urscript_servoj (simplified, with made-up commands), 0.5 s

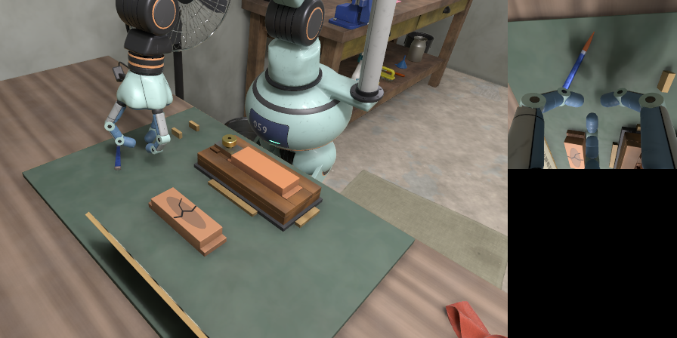R joints -4 16 107 -1 37 -141, 480 36 44, 16 1 -99, -82 56 -13, 28, tips 0 -22 132, 19 11 132, -19 11 132. Torso joints 160. Base. Camera 821 562 468, -63 -48 -61, -65 76 7
servoj([-0.0731, 0.2712, 1.8661, -0.0194, 0.6440, -2.4650])
rq_move(205)
set_thumb([0.000, -0.022, 0.132])
set_index([0.019, 0.011, 0.132])
set_middle([-0.019, 0.011, 0.132])
set_torso([0.160])
set_base([0.000, 0.000, 0.0000])

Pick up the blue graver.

servoj([0.0209, 0.3923, 1.6506, 0.0046, 0.8773, -2.5451])
set_index([0.019, 0.011, 0.133])
set_middle([-0.019, 0.011, 0.133])
